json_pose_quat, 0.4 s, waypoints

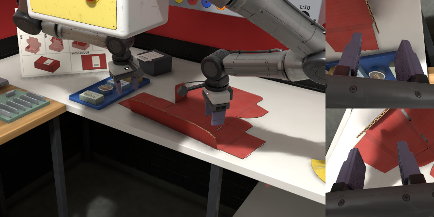R 287 -199 112, 10 2 -99, 68 73 8, 48. L 306 151 108, 15 -3 -99, -83 54 -14, 48. Camera -758 -671 701, 76 48 -45, 54 -84 3
{"right": {"position": [0.287, -0.199, 0.112], "rotation": [0.044, 0.368, 0.928, 0.027], "gripper": 0.048}, "left": {"position": [0.306, 0.151, 0.108], "rotation": [0.058, -0.479, 0.874, -0.046], "gripper": 0.048}}

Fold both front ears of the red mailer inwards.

{"right": {"position": [0.255, -0.212, 0.108], "rotation": [0.068, 0.620, 0.781, 0.041]}, "left": {"position": [0.306, 0.154, 0.108], "rotation": [0.063, -0.509, 0.857, -0.049]}}
